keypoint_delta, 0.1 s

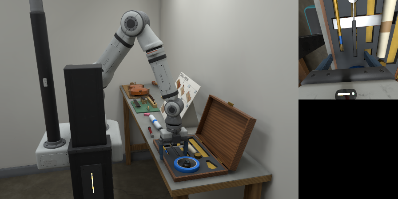R 99 558 999, 0 100 1, 97 0 23, 99. Base. Camera 582, 0 29 96, 100 1 0

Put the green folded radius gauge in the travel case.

R483495490509500502490500498 B500500500
